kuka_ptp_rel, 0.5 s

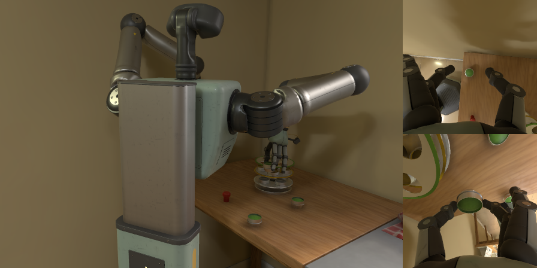R joints 112 43 -113 109 -70 26 -62, 471 -173 169, -17 20 -96, -78 -62 0, 44, tips 0 -32 145, 23 79 144, 0 30 146, -23 79 145. L joints 148 21 -138 122 -73 18 -40, 497 276 299, 24 44 -87, 87 -49 0, 59, tips 0 40 145, 23 -101 131, 0 -38 147, -23 -102 129. Torso joints 719. Base. Camera -836 -468 582, 88 41 -22, 42 -91 1

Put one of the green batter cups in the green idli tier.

R: PTP_REL {A1 -0.86, A2 -14.73, A3 -0.99, A4 -24.78, A5 -2.52, A6 7.75, A7 -8.81}
R: GRIP(29.4)
L: PTP_REL {A1 0.07, A2 0.03, A3 0.04, A4 0.12, A5 -0.02, A6 0.01, A7 0.07}
L: GRIP(59.7)
